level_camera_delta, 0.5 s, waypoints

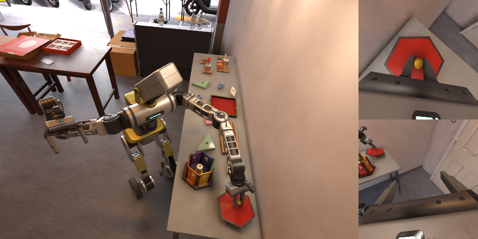R -415 667 474, 58 43 -69, -59 -37 -72, 110. L 341 963 361, 17 86 -47, -94 0 -34, 25. Base. Camera 1071, 3 72 69, 100 -4 0

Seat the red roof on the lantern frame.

R500500500 L483398518500506500475
